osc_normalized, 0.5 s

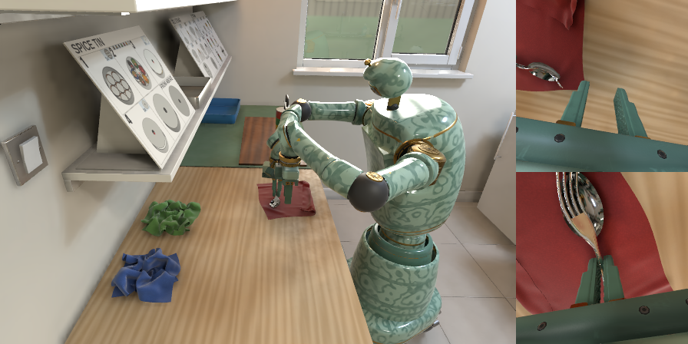R 545 43 17, 1 0 -100, 98 -18 1, 6. L 521 216 112, 0 -1 -100, 0 100 -1, 33. Base. Camera 615 1111 676, 0 -88 -47, -100 -1 2

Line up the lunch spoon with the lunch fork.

[-0.032, 0.002, 0.048, -0.002, 0.001, 0.085, 0.99, 0.000, 0.000, 0.000, 0.000, 0.000, 0.000, 0.39, 0.000, 0.000, 0.000]
